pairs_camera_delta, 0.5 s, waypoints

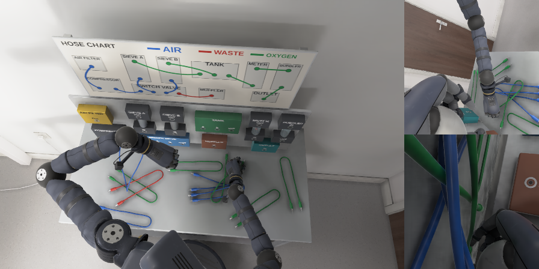R 194 150 1505, 62 -23 75, -65 -69 33, 13, tips 15 27 124, 15 67 126, 6 43 74, -10 40 66, -21 39 60. L -121 94 1136, 26 8 96, -80 -54 26, 19, tips 16 -23 124, 16 -71 125, 6 -43 74, -10 -41 66, -22 -39 59. Base. Camera 1442, -1 -42 -91

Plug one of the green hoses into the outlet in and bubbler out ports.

R: position x=-1 y=+2 z=+3 rotation rx=+0.5 ry=+0.0 rz=+0.0 grip=-13 thumb thumb_x=+0 thumb_y=+9 thumb_z=+0 index index_x=+1 index_y=-10 index_z=+0 middle middle_x=+0 middle_y=+0 middle_z=-1 ring ring_x=+0 ring_y=+0 ring_z=+0 little little_x=+1 little_y=+0 little_z=-1 | L: position x=+0 y=+0 z=+0 grip=-1 thumb thumb_x=+0 thumb_y=+0 thumb_z=+0 index index_x=+0 index_y=+0 index_z=+0 middle middle_x=-1 middle_y=+0 middle_z=+0 ring ring_x=+0 ring_y=+0 ring_z=+0 little little_x=+0 little_y=+0 little_z=+0 | base forward=+0 left=+0 turn_left=+0.0
